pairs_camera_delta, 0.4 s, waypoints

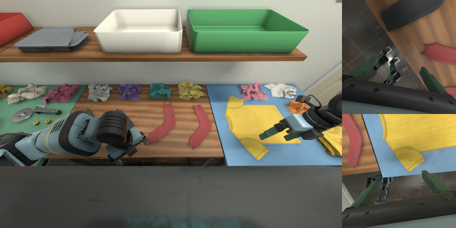R 411 90 445, -18 57 80, 98 7 17, 110. L -159 159 479, -1 59 81, 74 -54 40, 110. Base. Head 0 54. Camera 1363, 0 -58 -81

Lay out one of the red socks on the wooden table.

R: position x=-97 y=+19 z=+75 rotation rx=-0.5 ry=-18.0 rz=-10.9 | L: position x=+0 y=+0 z=+0 | head pan=-0.1 tilt=-0.1
